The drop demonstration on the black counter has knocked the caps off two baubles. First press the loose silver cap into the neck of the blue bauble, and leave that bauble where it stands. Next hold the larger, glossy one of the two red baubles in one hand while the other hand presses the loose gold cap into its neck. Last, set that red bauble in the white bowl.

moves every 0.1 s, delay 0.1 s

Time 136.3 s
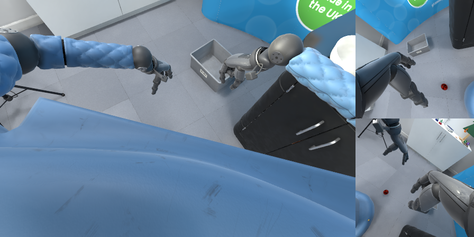C570 R546636333498598482444514582011t516527623i525565625m506544575r487540567e610581263 L483664352490598482452479415096t517513622i529395624m506393625r482393621e412575313 E515569

R497530479505494502500e493525473
R498528480505495501500e493522473
R500526480505495500500e493519474
R500524480505495500500e493516475
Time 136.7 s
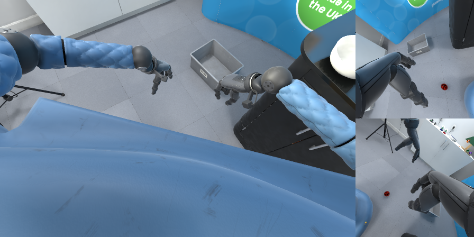C570 R545651325497599489436506577011t516527623i525565625m506544575r487540567e608593250 L483664352489598482452479415096t517513622i529395624m506393625r482393621e412575313 E515569

R501522480504496499500e494513476
R502519482504497499500e494511479
R501516483503498499500e495510481
R502514484503498499500e496508483
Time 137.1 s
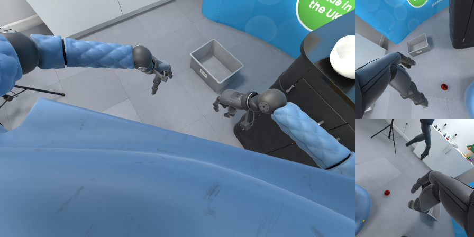C570 R545661317498600496431502572011t516527623i525565625m506544575r487540567e605599239 L483664352489598482452479415096t517513622i529395624m506393625r482393621e412575313 E515569

R502512487502498499500e496506486
R502510489502499499500e496504489
R501507491502499499500e497503491
R501504493501499499500e498502494
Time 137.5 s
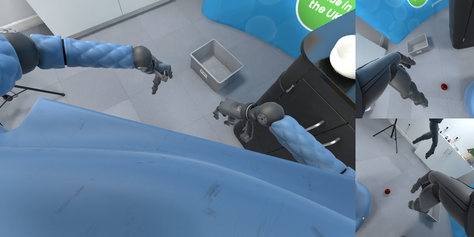C570 R546667311499600499429500571011t516527623i525565625m506544575r487540567e604602232 L483664352489598482452479415096t517513622i529395624m506393625r482393621e412575313 E515569

R500502495e499502497
Re499501500
hold
hold
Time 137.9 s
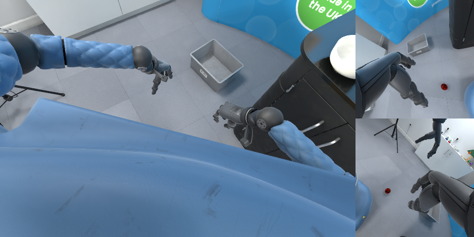C570 R547669310500600500429500570011t516527623i525565625m506544575r487540567e603602230 L483664352489598482452479415096t517513622i529395624m506393625r482393621e412575313 E515569

hold
hold
hold
R501499500
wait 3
R500498499
hold
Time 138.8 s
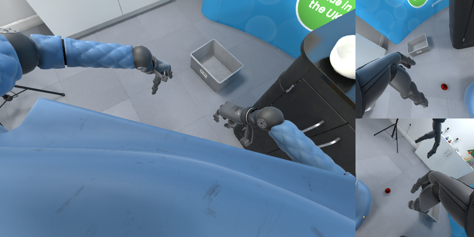C570 R547669310500600500429500570011t516527623i525565625m506544575r487540567e603602230 L483664352489598482452479415096t517513622i529395624m506393625r482393621e412575313 E515569

hold
hold
hold
hold
hold
R500499499
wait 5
R500500499 L500500499
R500503499e500504502 L500503499e500509497
R500508499e501509502 L500508499e499518495
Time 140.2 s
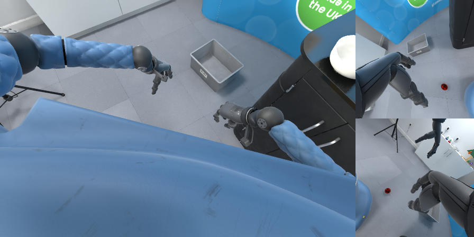C570 R547669310500600500429500570011t516527623i525565625m506544575r487540567e603602230 L483664352489598482452479415096t517513622i529395624m506393625r482393621e412575313 E515569

R500512499e502514502 L499513498e498523495
R500515499e502517502 L500515499e498526496
R500519499e501520502 L500519499e499529496
R500523499e500521503 L499523499e500530495
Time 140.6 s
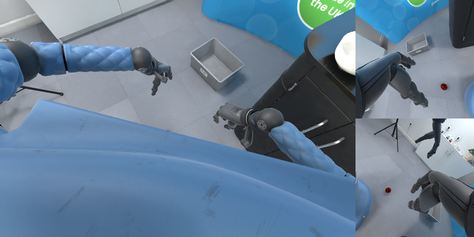C569 R547670312500600500429500571011t516527623i525565625m506544575r487540567e603604232 L483665355489598482451479415096t517513622i529395624m506393625r482393621e411580314 E515569

R500525499e499521503 L500525499e501530496
R500522500e500521503 L500522499e501527498
R500520499e501521503 L500520499e500526498
R500519499e501520502 L500519499e500526498
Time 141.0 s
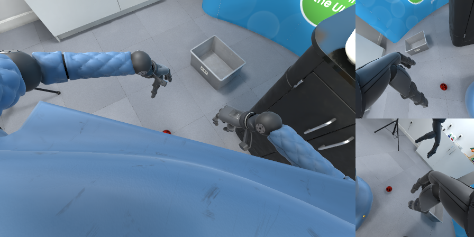C569 R549674305500600500429500570011t516527623i525565625m506544575r487540567e606606226 L485670347489598482451479415096t517513622i529395624m506393625r482393621e413586304 E515569

R500518499e501520502 L500518499499500500500e500524499
R500516499e502520502 L500516499e499523500
R500518499e502521502 L500518499e499524500
R499520499e501521503 L500520499e500525500
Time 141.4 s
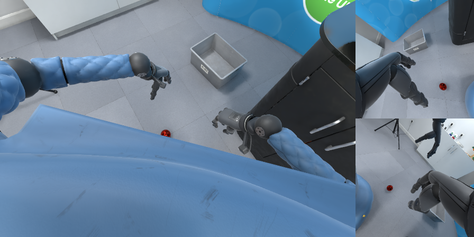C569 R548675307500600500429500570011t516527623i525565625m506544575r487540567e606607229 L484671349490598481452478415096t517513622i529395624m506393625r482393621e411589305 E515569

R500519499e501521503 L499520499e499524500
R500519500e501521503 L500519499e499525499
R500519499499500500500e501521503 L500519499e499525500
R500519499e501521503 L500519500e500525500
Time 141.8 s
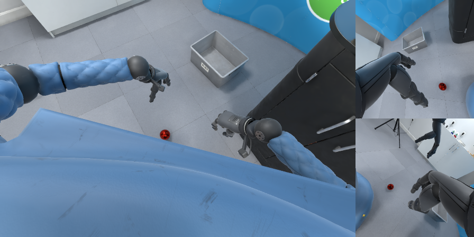C569 R547673305500600500430500571011t516527623i525565625m506544575r487540567e604605227 L483669348489598481451478416096t517513622i529395624m506393625r482393621e409589305 E515569

R500519499e502521502 L499519500e499524500
R500519499e502521502 L500519499e499525500
R500520499e502521502 L500520499e500525500
R500518499e502521502 L500518499e499524500
